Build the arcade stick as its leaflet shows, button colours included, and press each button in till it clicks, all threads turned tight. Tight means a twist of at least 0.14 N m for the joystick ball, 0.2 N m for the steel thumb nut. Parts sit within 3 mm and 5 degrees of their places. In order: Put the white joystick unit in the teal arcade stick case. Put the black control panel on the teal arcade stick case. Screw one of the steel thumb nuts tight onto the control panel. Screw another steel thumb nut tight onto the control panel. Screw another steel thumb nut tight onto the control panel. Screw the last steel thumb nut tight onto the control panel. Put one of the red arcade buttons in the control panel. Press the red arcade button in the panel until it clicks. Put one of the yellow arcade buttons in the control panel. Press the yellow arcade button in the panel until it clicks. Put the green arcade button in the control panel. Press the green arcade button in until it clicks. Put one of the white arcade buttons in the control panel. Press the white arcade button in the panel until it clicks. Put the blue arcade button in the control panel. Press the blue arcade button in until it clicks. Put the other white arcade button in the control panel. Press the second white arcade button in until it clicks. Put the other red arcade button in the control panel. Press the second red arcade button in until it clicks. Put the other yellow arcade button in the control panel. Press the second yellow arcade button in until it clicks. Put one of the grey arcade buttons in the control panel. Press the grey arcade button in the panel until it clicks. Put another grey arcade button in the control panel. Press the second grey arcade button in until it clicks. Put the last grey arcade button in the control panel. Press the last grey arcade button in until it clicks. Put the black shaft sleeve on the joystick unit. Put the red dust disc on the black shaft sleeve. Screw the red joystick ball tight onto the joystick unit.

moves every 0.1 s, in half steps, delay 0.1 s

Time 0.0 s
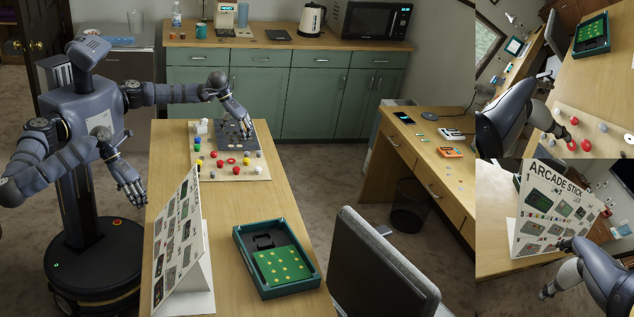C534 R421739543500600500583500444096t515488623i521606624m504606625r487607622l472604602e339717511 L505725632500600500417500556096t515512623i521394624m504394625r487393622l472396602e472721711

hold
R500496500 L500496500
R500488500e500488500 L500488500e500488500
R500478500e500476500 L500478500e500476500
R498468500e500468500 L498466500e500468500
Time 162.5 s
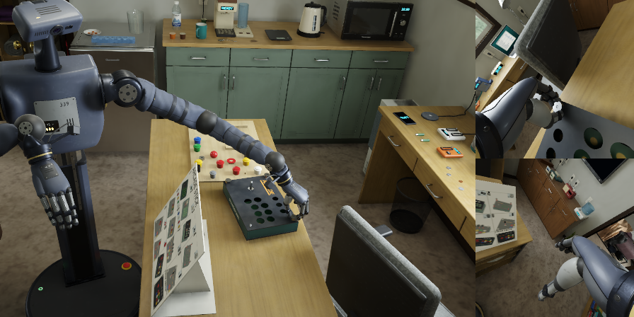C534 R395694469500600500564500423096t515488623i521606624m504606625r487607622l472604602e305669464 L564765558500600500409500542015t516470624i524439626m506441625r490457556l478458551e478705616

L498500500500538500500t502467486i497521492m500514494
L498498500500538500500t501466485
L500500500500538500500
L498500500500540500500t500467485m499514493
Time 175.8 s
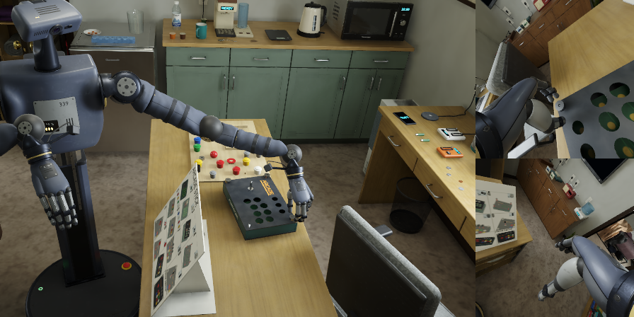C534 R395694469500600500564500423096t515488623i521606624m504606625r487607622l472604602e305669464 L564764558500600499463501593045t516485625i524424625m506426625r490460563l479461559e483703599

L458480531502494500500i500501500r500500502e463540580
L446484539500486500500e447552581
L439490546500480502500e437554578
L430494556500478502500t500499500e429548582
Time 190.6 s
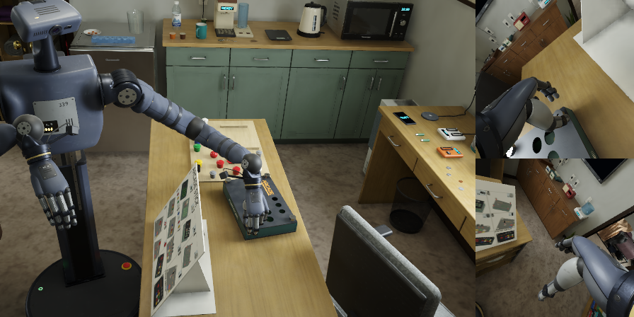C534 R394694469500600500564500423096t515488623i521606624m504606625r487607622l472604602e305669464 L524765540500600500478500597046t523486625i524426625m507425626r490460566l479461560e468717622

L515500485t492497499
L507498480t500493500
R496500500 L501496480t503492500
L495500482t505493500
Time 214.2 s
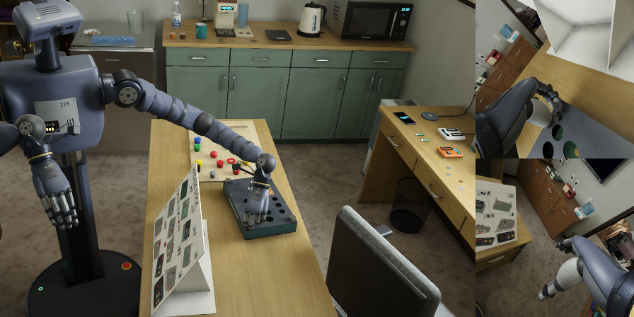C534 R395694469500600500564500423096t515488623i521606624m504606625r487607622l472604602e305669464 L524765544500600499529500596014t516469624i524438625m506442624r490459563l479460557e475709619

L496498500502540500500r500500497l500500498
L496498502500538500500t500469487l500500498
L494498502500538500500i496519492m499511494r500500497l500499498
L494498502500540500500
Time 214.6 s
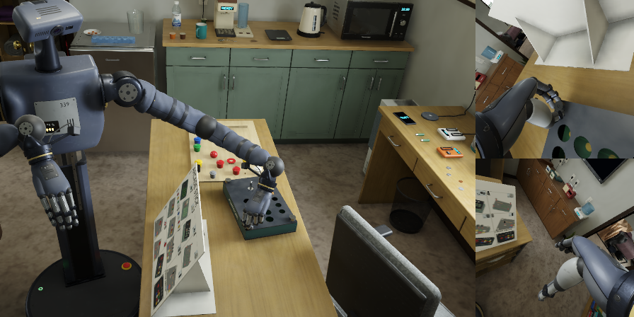C534 R395694469500600500564500423096t515488623i521606624m504606625r487607622l472604602e305669464 L524765544501600499554500584013t520469624i524437626m506444624r491460560l479460554e478708611

L494498502502540500500t496469487i497521492m500509495r499499498l500499498
L494496502502540500500
L494496504500540500500t493470487r499499498l500499498
L494496504500540502500
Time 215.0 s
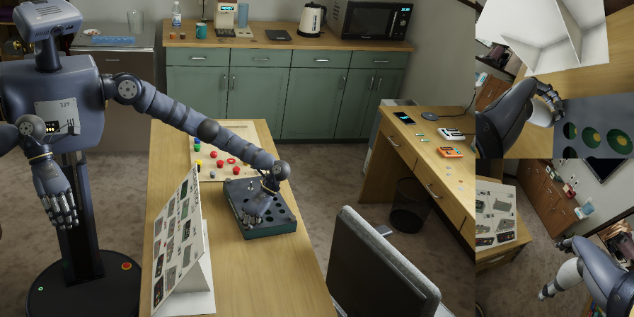C534 R395694469500600500564500423096t515488623i521606624m504606625r487607622l472604602e305669464 L524765544501600500575500566012t523468624i525436626m505446624r490459557l478459552e481706602

L494496504502540500500t489471487r500499499
L494496504502538500500
L494496504502526500500t486472487i495522491m500506496r500498499
hold
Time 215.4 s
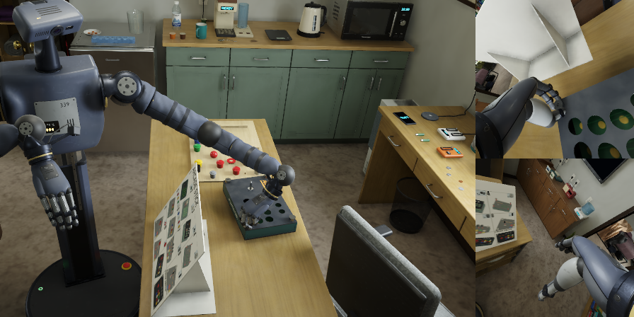C534 R395694469500600500564500423096t515488623i521606624m504606625r487607622l472604602e305669464 L524765544500600499590500544011t521467624i525436626m506447623r490458556l478458551e482704593

L496496506t497474488i496523490m500503498
Lt513478491i497520493m500507496
Lt513484494
Lt509498500i498508497m499504497r500501502l500501501
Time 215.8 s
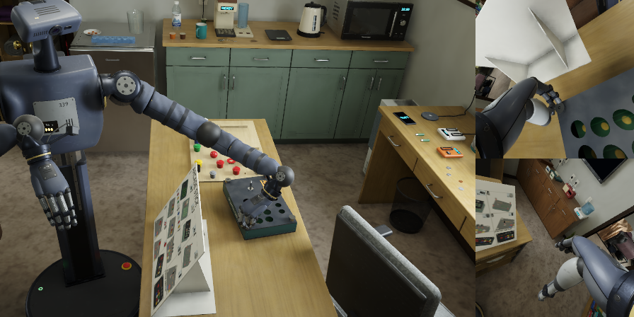C534 R394694469500600500564500423096t515488623i521606624m504606625r487607622l472604602e305669464 L522764543500600499591501541000t507449616i524442625m507445624r490457556l478458551e482704591

L507500510t505519506i500492500m499490500r500502506l500501503
Lt506534508i501484501m499481501r500501506l501503506
L505498510t506538508i501482501m500479502r500502508l501502507
Lt507537505i500486500
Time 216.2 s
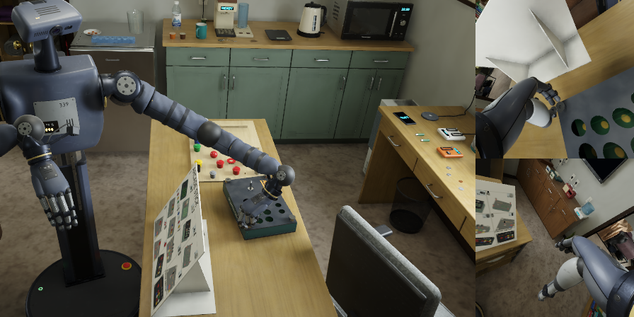C534 R395694469500600500564500423096t515488623i521606624m504606625r487607622l472604602e305669464 L523764543500600499591500541018t509464621i524431625m507432625r490458561l478461555e483703591

L502500506t506520500i499494499
L499494520t502503500i499499500l500500501
L494488538500496500500t500495500r500500501l500500501
L492488540500484500500
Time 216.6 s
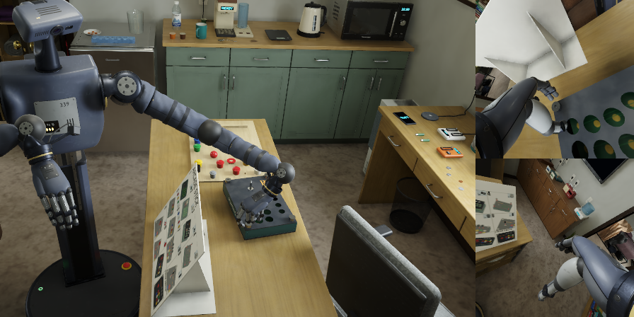C534 R395694469500600500564500423096t515488623i521606624m504606625r487607622l472604602e305669464 L523763547500600500591500542053t516490624i523422625m506422625r490460566l479461559e483703594

L494492534500470500500t499496500
L494498532500462500500
L496498534498460500500
L494498536498462500500
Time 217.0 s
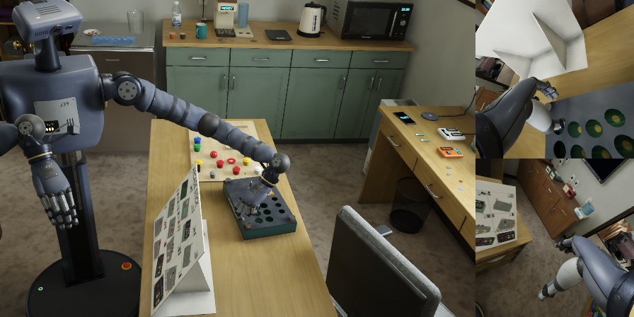C534 R395694469500600500564500423096t515488623i521606624m504606625r487607622l472604602e305669464 L521762555500600500579500561048t515485624i523422626m506422625r490460566l478461560e481704609

L494496538500462500500
L493498542500462502500
L493498544500460500500e472490570
L493500546500460500500
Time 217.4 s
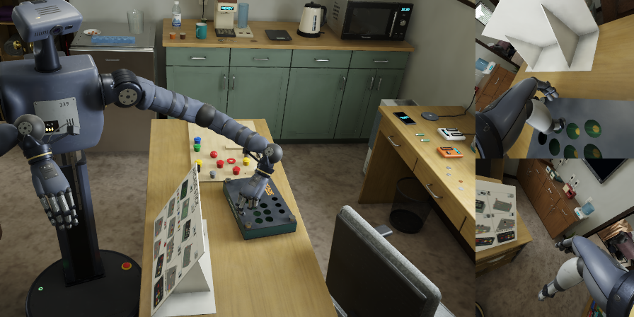C534 R395694469500600500564500423096t515488623i521606624m504606625r487607622l472604602e305669464 L520761563500600500559500581047t515485624i523422626m506422625r490460566l478461560e477702624

L491498548500462500500
L491500550500462500500
L493500550500462500500
L493500550500462500500
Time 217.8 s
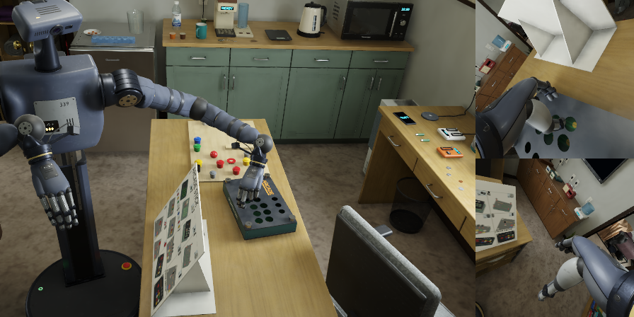C534 R395694469500600500564500423096t515488623i521606624m504606625r487607622l472604602e305669464 L519761573500600500534500594047t515485624i523422626m506422625r490460566l478461560e468703638

L493498550500462500500
L491500550502462500500
L491500548502462500500
L491500546500462500500
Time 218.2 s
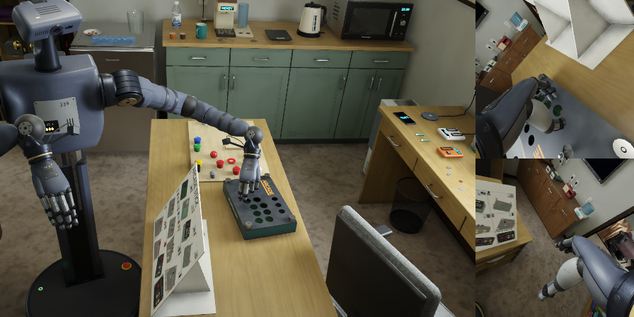C534 R395694469500600500564500423096t515488623i521606624m504606625r487607622l472604602e305669464 L517761584500600500506500600047t515485624i523422626m506422625r490460566l478461560e457706648

L493498546500462500500
L493498546500462500500e450500531
L491500546500462500500e450500529
L491500544500462500500e450502525
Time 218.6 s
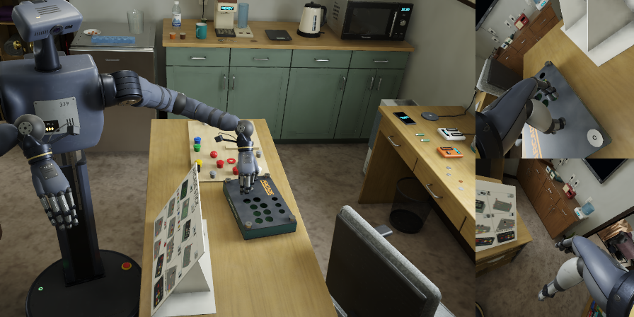C534 R395694469500600500564500423096t515488623i521606624m504606625r487607622l472604602e305669464 L516760593500600500477500597047t515485624i523422626m506422625r490460566l478461560e446707655

L491498542500462500500e447518515
L492498540500462500500e444530505
L490500539500460500500e446524503
L492500540500460500500e451512507
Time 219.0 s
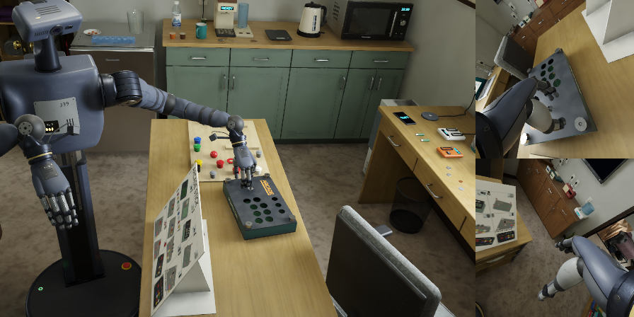C534 R395694469500600500564500423096t515488623i521606624m504606625r487607622l472604602e305669464 L514760602500600500451500587047t515485624i523422626m506422625r490460566l478461560e435710658

L492500540500462500500
L490500537500462500500
L490498537502462500500
L490500537502462500500
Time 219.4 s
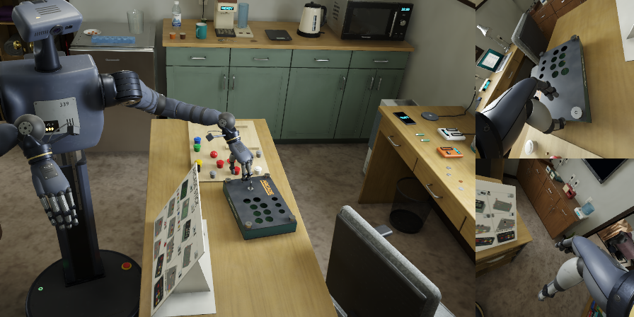C534 R395694469500600500564500423096t515488623i521606624m504606625r487607622l472604602e305669464 L512760611500600500428501569047t515485624i523422626m506422625r490460566l478461560e425713659

L489500541500462500500
L485498551500462500500e452520491
L480498561500462500500e445534477
L476498563500462500500e445532475
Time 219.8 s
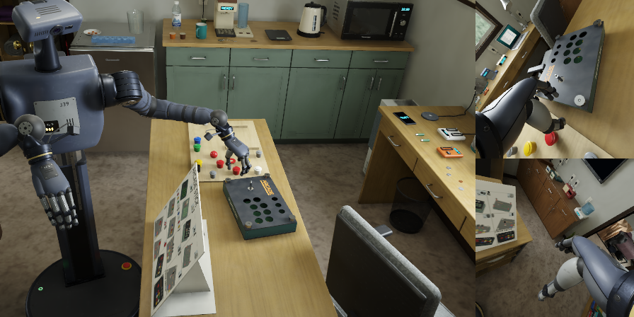C534 R395694469500600500564500423096t515488623i521606624m504606625r487607622l472604602e305669464 L510760621500600500411500546047t515485624i523422626m506422625r490460566l478461560e415715659

L476500559500462500500
L477498553502462500500
L475498549502460500500
L475500545500460500500
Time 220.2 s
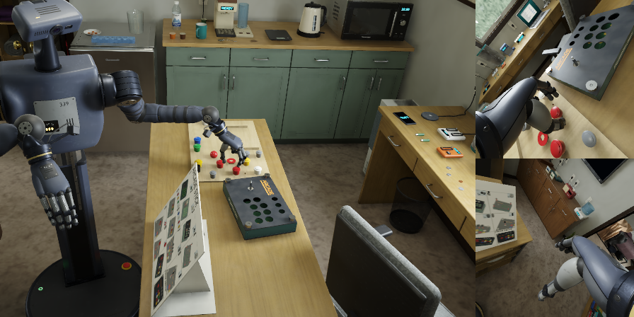C534 R395694469500600500564500423096t515488623i521606624m504606625r487607622l472604602e305669464 L505759633501600500402500519047t515485624i523422626m506422625r490460566l478461560e405720655

L475502543500462500500
L476502539500462502500e473510486
L478502535500462502500e479508489
L482504531502462500500e483512483
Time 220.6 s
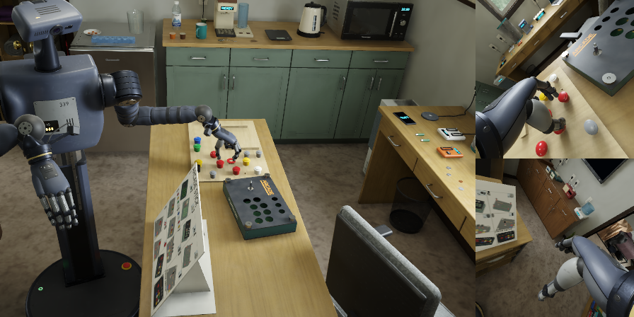C534 R395694469500600500564500423096t515488623i521606624m504606625r487607622l472604602e305669464 L499760642500600500400500490047t515485624i523422626m506422625r490460566l478461560e397723651

L482508529502462500500
L480514529500466500500
L480520531500474500500
L482530527500486500500
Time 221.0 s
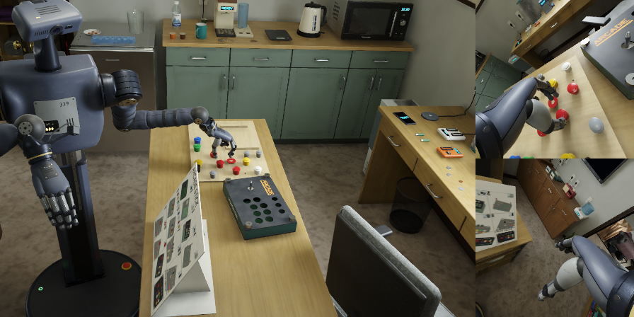C534 R395694469500600500564500423096t515488623i521606624m504606625r487607622l472604602e305669464 L495762648500600500406500465047t515485624i523422626m506422625r490460566l478461560e394726647

L489536519
L493526510
L498510504502500500500
L500500500
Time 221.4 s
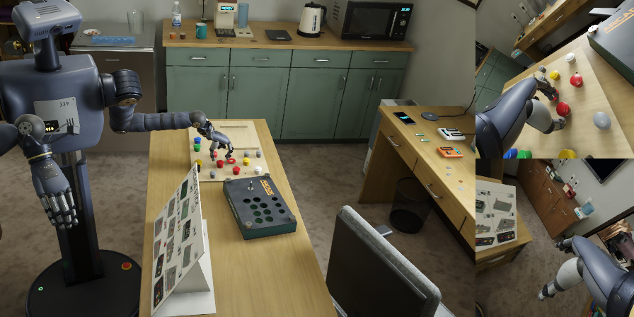C534 R395694469500600500564500423096t515488623i521606624m504606625r487607622l472604602e305669464 L493768652500600500408500461047t515485624i523422626m506422625r490460566l478461560e390728644

hold
L500500500t500496500i500505500m500504500
L500512500t500495500m500505500
L500522500i500506500m500505500
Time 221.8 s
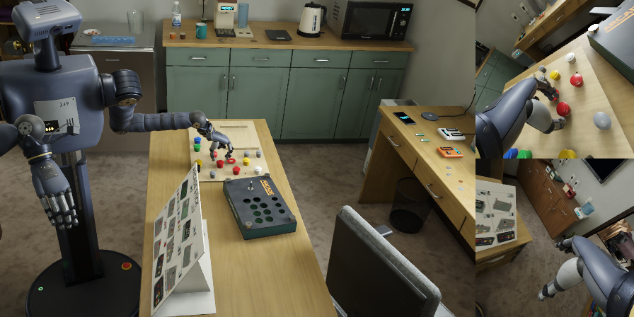C534 R395694469500600500564500423096t515488623i521606624m504606625r487607622l472604602e305669464 L493768652500600501408500461044t515483624i523425626m506424625r490460566l478461560e390728644

L500522498t500496500i500506500m500505500
L500516498t500496500i500506500m500505500
L500510500i500506500m500505500
L500506502t500496500i500506500m500505500
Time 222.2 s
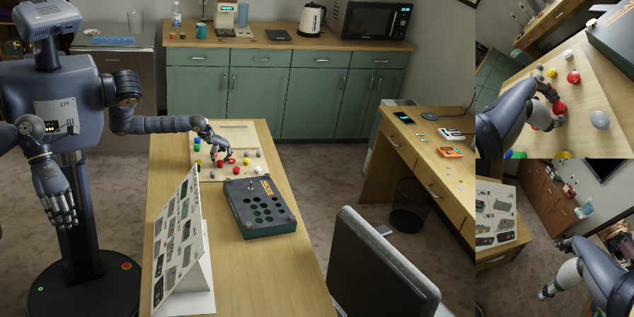C534 R395694469500600500564500423096t515488623i521606624m504606625r487607622l472604602e305669464 L493772651500600500408500461033t515478624i524432626m506430625r490460566l478461560e390729643

Lt500501500i500501500m500505500
Lm500505500
Lt500496499i500505499m500502499
Lt501487498i499508498m500503498r500500498l501499498
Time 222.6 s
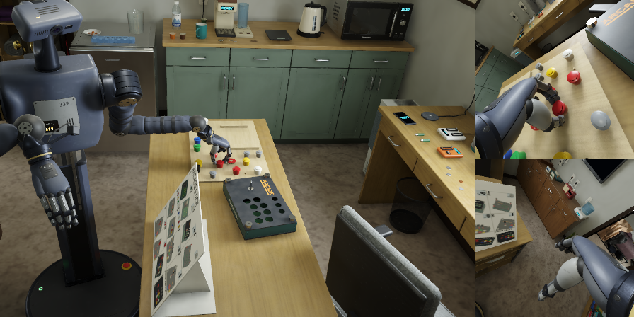C534 R395694469500600500564500423096t515488623i521606624m504606625r487607622l472604602e305669464 L493773652500600500408500461031t515480624i524433626m506435626r490460566l478461560e390729642

L500496498t501484497i499509498m500504498r500500497
L500474496l501500497
L503450490r500500497l501500497
L506430470500502500500m500505498r500500497
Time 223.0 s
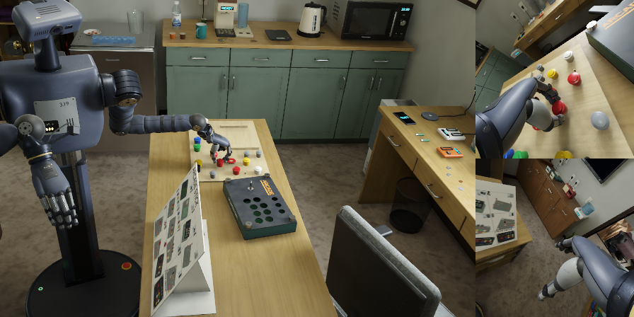C534 R395694469500600500564500423096t515488623i521606624m504606625r487607622l472604602e305669464 L493769651500600500408500461028t515477624i524434626m507434625r490460564l479461557e390729643

L511426445500506502500t502486497i499509497r500500497l500500498
L519442421500512502500t502485497m499506498r500500497l500500498
L524466403500516500500t502483496i498510497l500500498
L526484395498516500500t502482496m499507498r500499497l500499498
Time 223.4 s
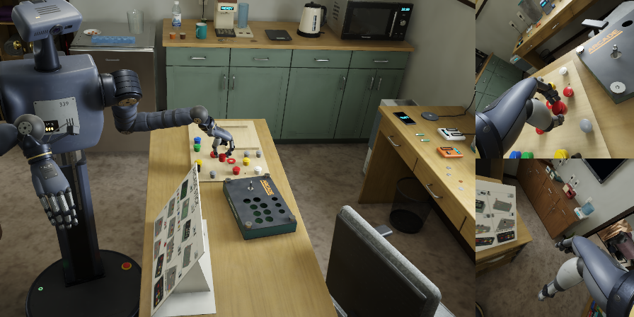C534 R395694469500600500564500423096t515488623i521606624m504606625r487607622l472604602e305669464 L496756638500600501406500467028t515477624i525434626m506435625r490460560l479460554e396728645

L531494394498516500500i498511498l500499498
L538500396500516500500i498511497r500499498
L546500401500516500500e577518479
L558500405500516500500r500499499l500499499e588512477
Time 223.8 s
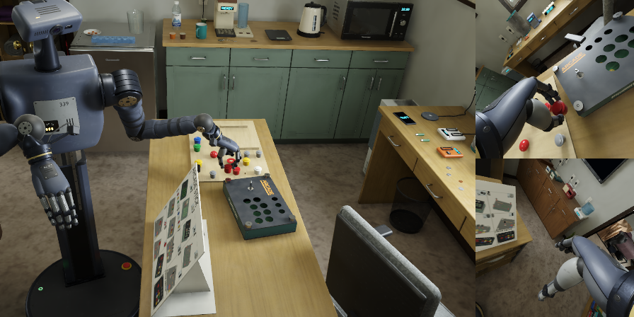C534 R395694469500600500564500423096t515488623i521606624m504606625r487607622l472604602e305669464 L503755616500600500403500478028t515477624i524434626m505435625r490459558l479459552e407733641

L566500412498514500500e592508472
L573500416498514500500e592502466
L577500423500516500500r499499499
L577504429500518500500
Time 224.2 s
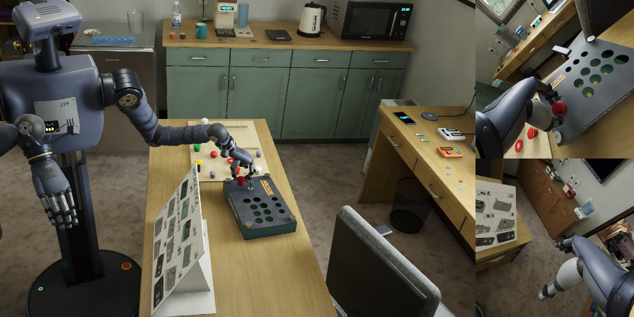C534 R395694469500600500564500423096t515488623i521606624m504606625r487607622l472604602e305669464 L518755597500600500401500488028t515477624i524434626m505435625r490458557l478459551e426735635

L572510434500516500500
L553518451
L532522470498504498500
L513516487
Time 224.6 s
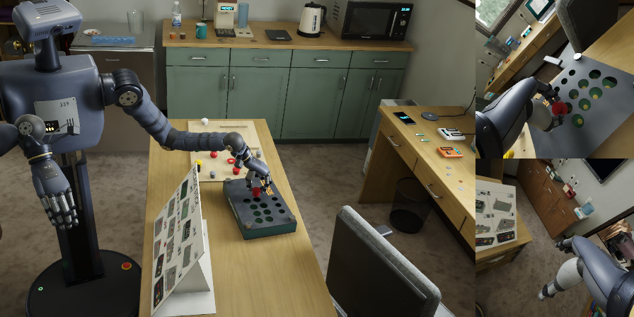C534 R395694469500600500564500423096t515488623i521606624m504606625r487607622l472604602e305669464 L531758585499600501400499497028t515477624i524434626m505435625r490458556l478458551e442733627

L504504496
hold
hold
L498506500
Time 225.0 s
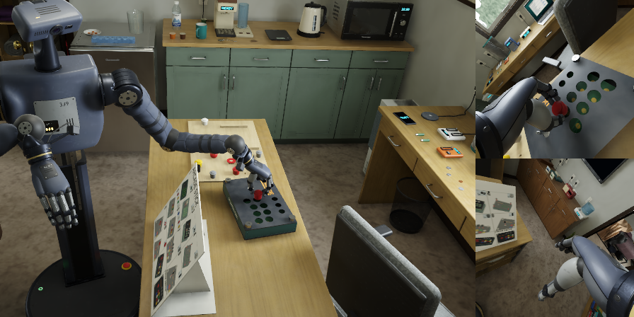C534 R395694469500600500564500423096t515488623i521606624m504606625r487607622l472604602e305669464 L532759584500600500400500498028t515477624i524434626m505435625r490458556l478458551e443733626

L496510502
L496514502
L498514502
L500522500
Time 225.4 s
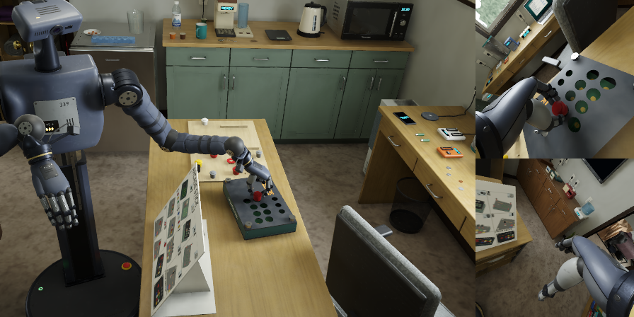C534 R395694469500600500564500423096t515488623i521606624m504606625r487607622l472604602e305669464 L532761584500600500400500498028t515477624i524434626m505435625r490458556l478458551e442734626

L500526500
L500518500
hold
hold
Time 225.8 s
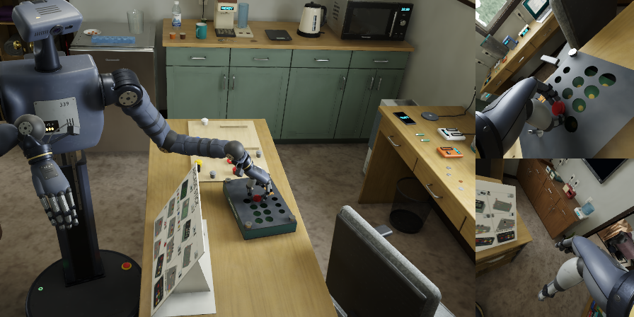C534 R395694469500600500564500423096t515488623i521606624m504606625r487607622l472604602e305669464 L532765584500600500400500498028t515477624i524434626m505435625r490458556l478458551e440735625

Lt502486497i499508498m501504498
L500498500t501495499i500503499m500502499
L500496500t500501500i500499500m500499500
L500494500t500502500i500498500m499498500
L498484500500500494500t500503500i499497500m500497500
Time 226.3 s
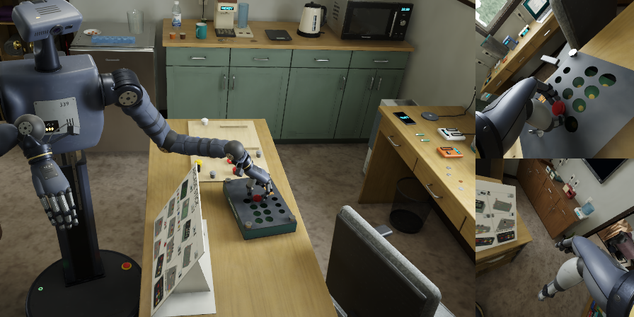C534 R395694469500600500564500423096t515488623i521606624m504606625r487607622l472604602e305669464 L532765584500600500400500498030t515479624i524433626m506434625r490458556l478458551e441735625

L500474500501500488500t500503500i500496500m500496500
L508476500501500484500t500503500i500497500
L520484499501500482500t500499500i500496500m500496500r500500503l500501501
L526496500501500482500r500501504l501502505
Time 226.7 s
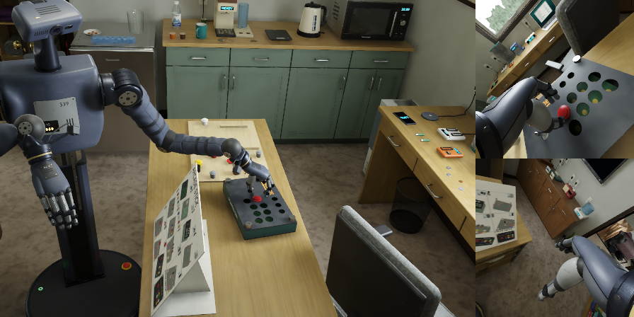C534 R395694469500600500564500423096t515488623i521606624m504606625r487607622l472604602e305669464 L533760584509600500400509498038t515482624i524429626m506430625r490458556l478458551e439735626

L526506502501500482500t500497500i500499499m501498500r500502507l500501504
L516514501t500498500l500501503
L504518500498500496500r500500503l500500502
L500516500r500500502
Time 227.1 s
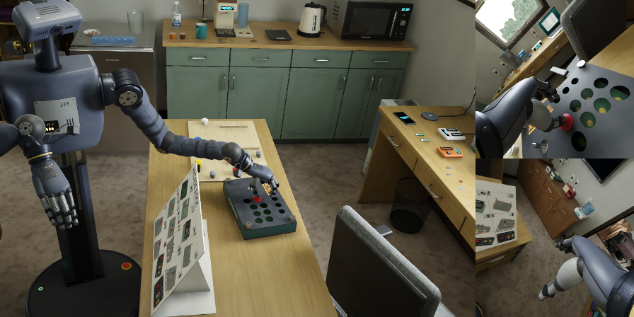C534 R395694469500600500564500423096t515488623i521606624m504606625r487607622l472604602e305669464 L538762584519598501402519498037t515479624i524428625m506428625r490460563l478460556e438736625

L498520502r500500502l501500502
L500522500
L502520502l500500502
Lr500500501
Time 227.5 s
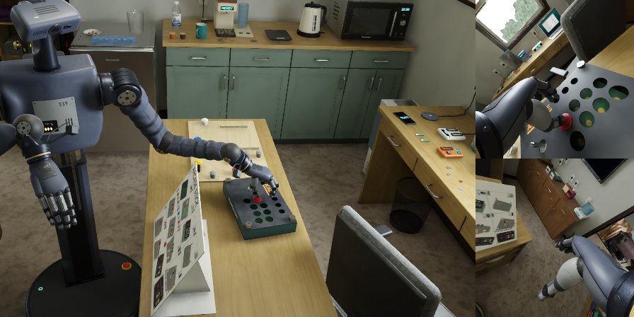C534 R394694469501600500564499423096t515488623i521606624m504606625r487607622l472604602e305669464 L538762584519598500402519498035t514478624i524428625m507428625r490460565l479460558e437736625

Lt502502501l500500501
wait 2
L496498506t502508501i500494500m500494500
L487478513502498500500t502509500l501501501e493496518
L472466528500490500500e481496521
